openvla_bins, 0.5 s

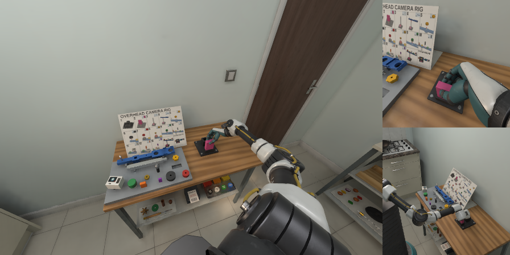R 122 92 866, -55 76 35, -35 -59 73, 17, tips 16 30 124, 21 61 126, 4 61 125, -12 60 122, -28 58 110. Base. Head -41 36. Camera 710, 2 -79 -61

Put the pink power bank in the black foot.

128 135 134 128 128 128 5 128 128 128 128 128 128 128 128 128 128 128 128 128 128 128 128 128 128 128 128
